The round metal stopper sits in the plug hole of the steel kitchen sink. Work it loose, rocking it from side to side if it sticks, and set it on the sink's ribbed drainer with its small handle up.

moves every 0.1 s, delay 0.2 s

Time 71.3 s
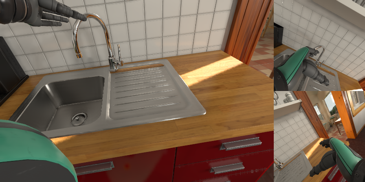C536 R578553304448534579579482559096t515488623i521606624m504606625r487607622l472604602e592592182 L456511365568542560562511422096t515512623i521394624m504394625r487393622l472396602e403570299

hold
R500496500 L500497499e503500503
R499489499e492497504 L499490499e509497506
R499480499e486492505 L499481498e513490508
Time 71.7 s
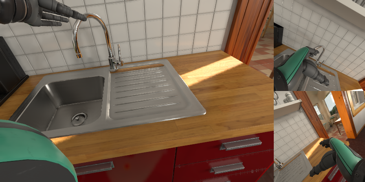C536 R578553304448534579579482559096t515488623i521606624m504606625r487607622l472604602e592592183 L456511365568542560562511422096t515512623i521394624m504394625r487393622l472396602e404571300

R499473499501500499500e485485505 L499474498501500500500e514483508
R499470499e489481506 L499470498e513478509
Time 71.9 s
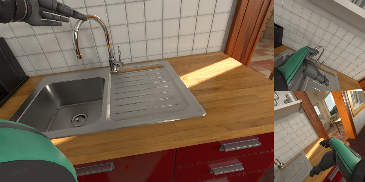C536 R579552304448534579579482559096t515488623i521606624m504606625r487607622l472604602e590594185 L456511366568542560562511422096t515512623i521394624m504394625r487393622l472396602e407572303

R500473499e490481505 L500472500500500500500e511478508
R501476500e491480504 L501475501e510479505
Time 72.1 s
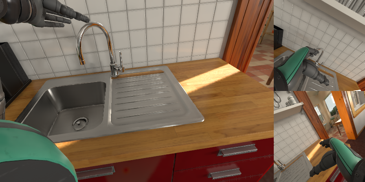C535 R581552306449534579578481559096t515488623i521606624m504606625r487607622l472604602e590596188 L458510367568541561562511422096t515512623i521394624m504394625r487393622l472396602e412574307

R501479501e491480502 L501479501e510482503
R501480501e492480501 L501480501e511483502
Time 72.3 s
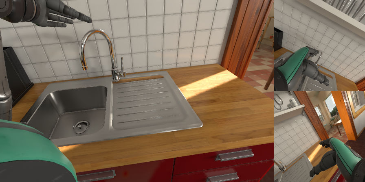C534 R582552308449534579579481559096t515488623i521606624m504606625r487607622l472604602e589597191 L459510369568541560562511422096t515512623i521394624m504394625r487393622l472396602e415574310

R500480500e491481502 L501480501e512483503
R500481500499500501500e490482502 L501481501e515485504
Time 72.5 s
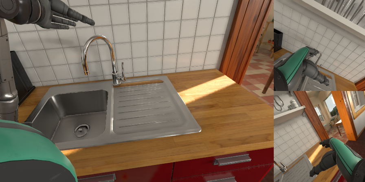C533 R583553309449534579579481559096t515488623i521606624m504606625r487607622l472604602e588598192 L461511371568541560562511422096t515512623i521394624m504394625r487393622l472396602e418576312

R501487501e488483499 L501486501e519490502
Re490491499 L501494501e519497502
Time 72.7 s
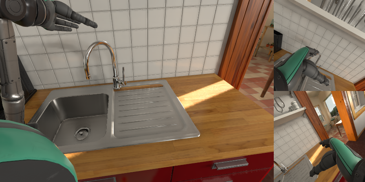C532 R584554310449534579579481559096t515488623i521606624m504606625r487607622l472604602e588600194 L462512372568541560562511422096t515512623i521394624m504394625r487393622l472396602e422577314

Le512501502
L501502500499500500500
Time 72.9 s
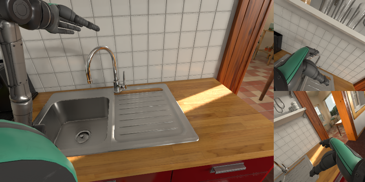C532 R585556312449534579579482559096t515488623i521606624m504606625r487607622l472604602e586601195 L463514373568541560562511422096t515512623i521394624m504394625r487393622l472396602e426580315

hold
hold
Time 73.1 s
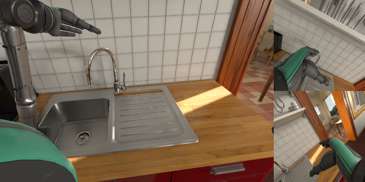C532 R585557312449534579579482559096t515488623i521606624m504606625r487607622l472604602e586601195 L463515373568542560562511422096t515512623i521394624m504394625r487393622l472396602e428581315

hold
Lm500501500
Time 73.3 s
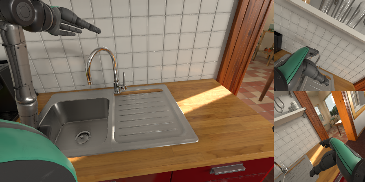C532 R585556311449534579579482559096t515488623i521606624m504606625r487607622l472604602e586601195 L463514373568542560562510422096t515512623i521394624m504394625r487393622l472396602e427580315

Li498500500m500515500r500508501l500501501
L500499500i496500500m500547485r500538496l502520507
Li495500500m501556465r502563471l505552499
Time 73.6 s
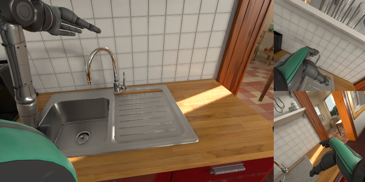C532 R585556311449534579579482559096t515488623i521606624m504606625r487607622l472604602e586601195 L463514373568542560562510422096t515512623i521394624m504397625r487394622l472396602e427580315

Li496500500m502544453r502555450l507563472
Lm502519463r502530454l505543453
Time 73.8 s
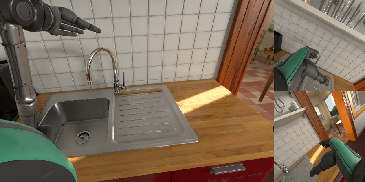C532 R585556311449534579579482559096t515488623i521606624m504606625r487607622l472604602e586601195 L463514373568542560562510422081t515512623i518394624m504437612r487431617l473417609e427580315

Lr501507474l502516460
Lm501501493r501501493l500501483
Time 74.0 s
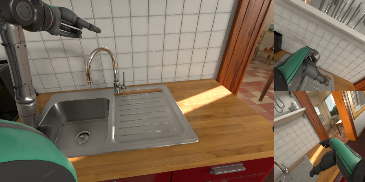C532 R585556311449534579579482559096t515488623i521606624m504606625r487607622l472604602e586601195 L463514373568542560562510422072t515512623i516395624m506455581r489460578l479461581e427580315

Lr501500498l501500497
L499504502499498502500t500495501i500510501r500499495l501500496
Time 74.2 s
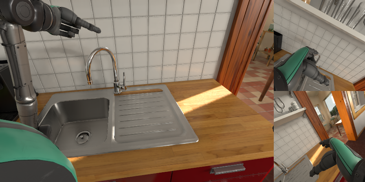C532 R585556311449534579579482559096t515488623i521606624m504606625r487607622l472604602e586601195 L463514373568542560562510422072t515512623i515395624m506456575r490461571l478461563e427580315

L496512504497495504500t500489501i500516501
L494523507495492507500t500489501i500516501
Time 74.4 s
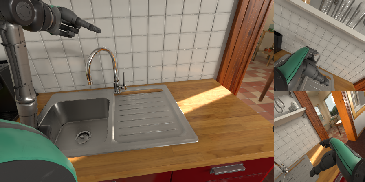C532 R585556311449534579579482559096t515488623i521606624m504606625r487607622l472604602e586601195 L463515374567543560563510423070t515511623i515397624m506456574r490460570l479462563e427580315

L491532510493489509500t500487500i500513500
L490539511491487510500t500487500i500513500
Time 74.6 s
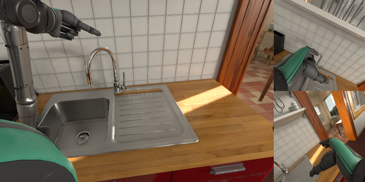C532 R585556311449534579579482559096t515488623i521606624m504606625r487607622l472604602e586601195 L461519375562547562566511426055t515503624i515409625m506456574r490460566l479461560e426581314

L488544511490486510500t500487500i500513500
L487548510489487510500t500487500i500505500
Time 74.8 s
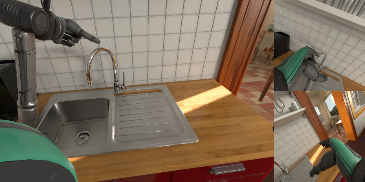C532 R585556311449534579579482559096t515488623i521606624m504606625r487607622l472604602e586601195 L459527377553555564572511431044t515496624i515417625m506456574r490460566l479461559e424583311

L486551510489487510500t500489500i500505500e489509481
L486552508489488509500t500497500i500504500e489509479
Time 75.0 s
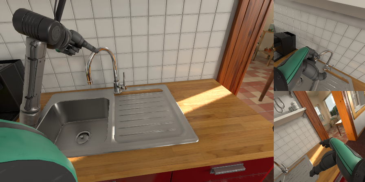C532 R585556311449534579579482559096t515488623i521606624m504606625r487607622l472604602e586601195 L456537380543563565577512437033t515488624i515423625m506456574r490460566l479461559e423585308

L485552507490490508500t501487498i502517497m500500498r500499498l500499498e491510478
L484553505490491507500t500499500i500501500m500501500r500499500l500499500e494513478
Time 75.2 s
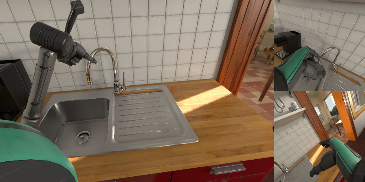C532 R585556311449534579579482559096t515488623i521606624m504606625r487607622l472604602e586601195 L453548382534570563581512443027t515483624i515425625m506456574r490460566l479461559e420588303

L484553504491493506500t500493499i500505499e494513478
L484553503491494505500t499503501i498492502r500500501l500500501e495512476
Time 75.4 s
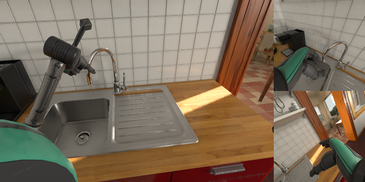C532 R585557312449534579579482559096t515488623i521606624m504606625r487607622l472604602e586601195 L450559383526576560584512447017t516477624i517434624m507456573r490459565l479461558e419590299

L483552502492495504500m500500501e496511475
L483552501492496504500e497511474
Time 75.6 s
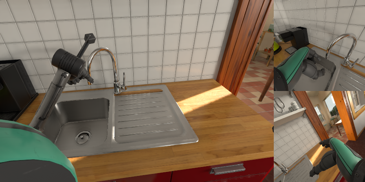C532 R585556311449534579579482559096t515488623i521606624m504606625r487607622l472604602e586601195 L446570383521580556586512450018t515478624i516431625m507457574r490459566l479460559e418593294

L482554500493498503500i500498500e497511474
L481553500493499502500e496509473
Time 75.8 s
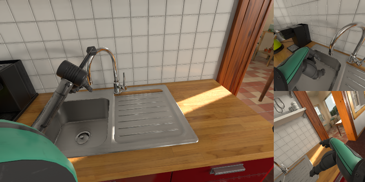C532 R585556312449534579579482559096t515488623i521606624m504606625r487607622l472604602e586601195 L442581383517584552587512452023t515480624i515427626m507457574r490459566l478461559e418595289

L480553499493500501500e496507473
L480551498494502501500e497505474
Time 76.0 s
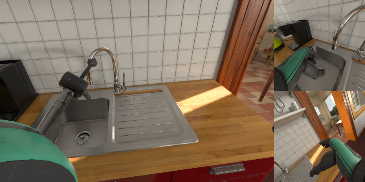C532 R585556311449534579579482559096t515488623i521606624m504606625r487607622l472604602e586601195 L439592383516586548587511452024t515480624i515426626m507457575r490459566l478461559e417597283

L479552498494503501500e497505474
L478552498495504500500e496503476
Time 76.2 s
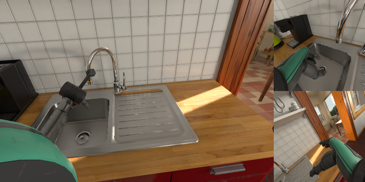C532 R585556311449534579579482559096t515488623i521606624m504606625r487607622l472604602e586601195 L435602383516589544586509451024t515480625i515426626m507457575r490459566l478461559e416598278

L477551498495505499500e496501478
L476551498496506499500e495500480
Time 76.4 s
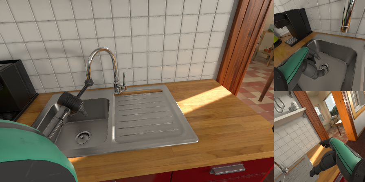C532 R585556312449534579579482559096t515488623i521606624m504606625r487607622l472604602e586601195 L430613383517590540585507448024t515480625i515426626m507457575r490459566l478461559e415599274

L474550499497507499500e494498484
L474549500497508499500e494497488
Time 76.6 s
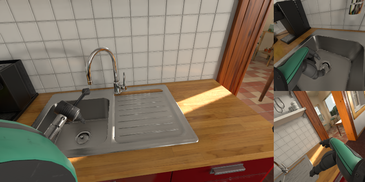C532 R585556311449534579579482559096t515488623i521606624m504606625r487607622l472604602e586601195 L426623382519591536583505444024t515480625i515426626m507457575r490459566l478461559e415599270

L475543500497508498500e494495493
L479535501498506499500e494495497
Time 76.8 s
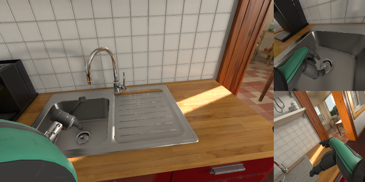C532 R585556311449534579579482559096t515488623i521606624m504606625r487607622l472604602e586601195 L420634382522592533580503440024t515480625i515426626m507457575r490459566l478461559e413598267

L483525501499505499500
L490515501
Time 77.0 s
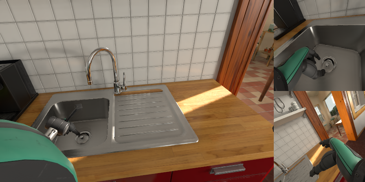C532 R585556311449534579579482559096t515488623i521606624m504606625r487607622l472604602e586601195 L416641382524592530577501436024t515480625i515426626m507457575r490459566l478461559e412597266

L495506500
hold
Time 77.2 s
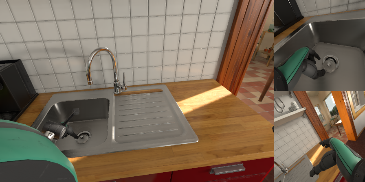C532 R585556311449534579579482559096t515488623i521606624m504606625r487607622l472604602e586601195 L414645382526592529575500434024t515480625i515426626m507457575r490459566l478461559e411596266

hold
hold
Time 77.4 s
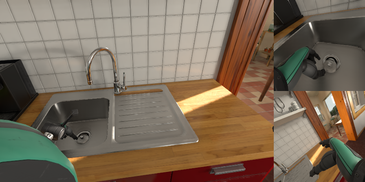C532 R585556311449534579579482559096t515488623i521606624m504606625r487607622l472604602e586601195 L413646382525592529575500434024t515480625i515426626m507457575r490459566l478461559e411596266

L504502506t500499500i500502500
L507506512500500501500t501490498i501510498m500500499r500500499
R500500500 L509511516499500501500t500497500i500503500m499500500r500501500
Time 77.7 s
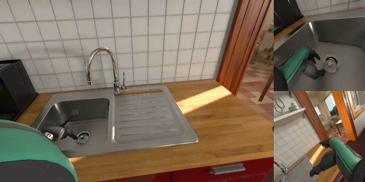C532 R585556311449534579579482559096t515488623i521606624m504606625r487607622l472604602e586601195 L413646382525592529575500434024t515480625i515426626m507457575r490459566l478461559e412597267

L510514516498500501500t500494499i500506499
L509515513498500501500t501485496i502514496m500500497r500500498l501500498
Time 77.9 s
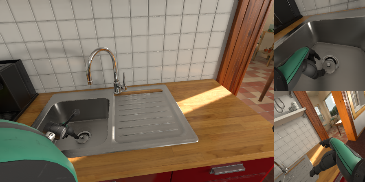C532 R585556311449534579579482559096t515488623i521606624m504606625r487607622l472604602e586601195 L415647385525592529575501434017t515476624i516431625m507457574r490459566l478461559e413597271

L507516510499500501500t500498500i500502500m500499500r500499500l501500500
L503515506t500504501i499496501r500500501
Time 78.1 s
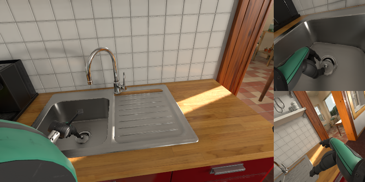C532 R585556311449534579579482559096t515488623i521606624m504606625r487607622l472604602e586601195 L417650389524593528575500434015t515474624i516432625m506457574r490460566l478461559e415598274

L502513503500500501500m500500502r500500501
L501510500
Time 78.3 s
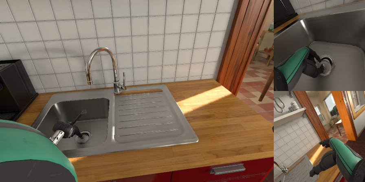C532 R585556311449534579579482559096t515488623i521606624m504606625r487607622l472604602e586601195 L418654390524593527575500434005t516468622i517438624m506456573r490460565l479461558e417599276

L501507500t500502500
L500504500
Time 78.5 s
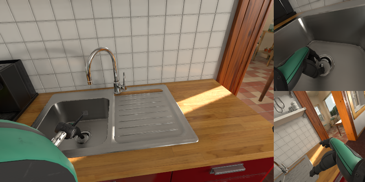C532 R585556311449534579579482559096t515488623i521606624m504606625r487607622l472604602e586601195 L418656391523594527575501434016t515475624i515432625m506456574r490460566l479461559e418599277

hold
hold
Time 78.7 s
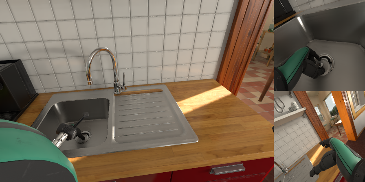C532 R585556311449534579579482559096t515488623i521606624m504606625r487607622l472604602e586601195 L418657391523594527575501434017t515476624i515431625m506457574r490460566l479461559e418600277

hold
Lt500496500i500504500
